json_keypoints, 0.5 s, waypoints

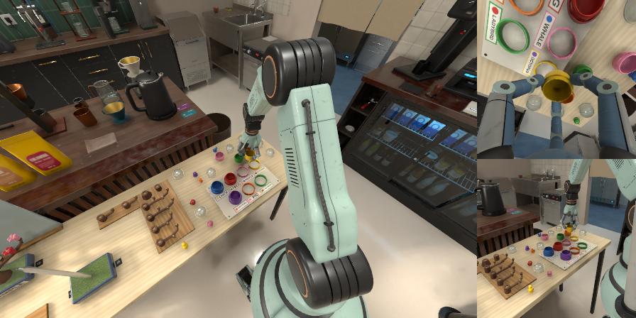R 463 -177 111, 1 0 -100, 100 6 1, 47, tips 0 -31 146, 28 16 146, -28 16 146. Base. Camera 35 169 754, 52 -34 -78, -54 -84 0
{"arm": {"points": [462.5, -176.1, 231.0, 429.8, -178.6, 110.8, 496.9, -174.5, 111.2], "thumb": [0.0, -30.6, 145.9], "index": [28.0, 16.3, 145.8], "middle": [-27.6, 15.8, 146.1]}, "base": [0.0, 0.0, 0.000]}

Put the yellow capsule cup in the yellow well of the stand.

{"arm": {"points": [447.8, -199.1, 222.1, 421.0, -200.5, 102.2, 473.4, -199.1, 101.9], "thumb": [0.0, -21.5, 142.7], "index": [15.3, 10.0, 141.8], "middle": [-14.9, 8.8, 140.9]}, "base": [0.0, -0.1, 0.000]}
